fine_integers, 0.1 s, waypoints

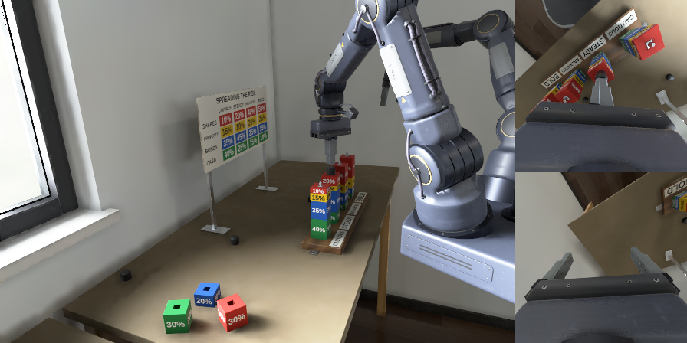R 579 -330 324, 17 2 -99, -11 99 0, 110. L 407 182 214, 0 1 -100, 17 99 1, 0. Base. Camera -318 910 493, 80 -52 -29, -56 -83 -6
57906,-33001,32370,-1697,29647,99,11000,40745,18168,21364,-2712,-31277,-92,0,0,0,0

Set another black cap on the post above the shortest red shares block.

57838,-32946,32434,-1676,29676,136,11000,40603,18195,21620,-2729,-31278,-100,9,-22,-27,-2
